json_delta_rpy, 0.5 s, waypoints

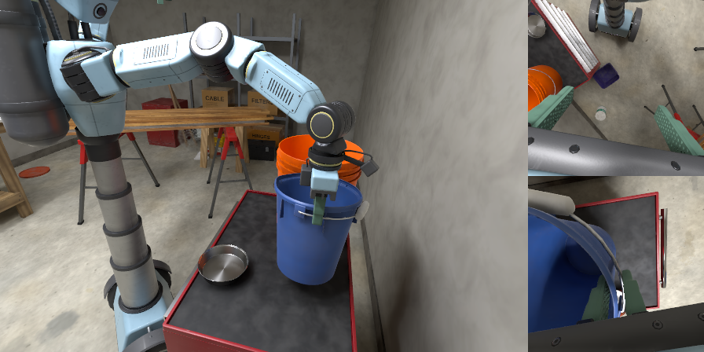R 380 -695 296, 0 0 -100, -65 -76 0, 19. L 290 79 759, 0 0 -100, 0 100 0, 110. Camera 26 -1038 628, 47 76 -45, 86 -52 3

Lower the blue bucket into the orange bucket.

{"right": {"position": {"x": -22.0, "y": 17.8, "z": 199.6}, "rotation": {"roll": 0.4, "pitch": -0.2, "yaw": -18.6}, "grip": 0.09}, "left": {"position": {"x": -0.5, "y": 0.8, "z": 0.3}}}
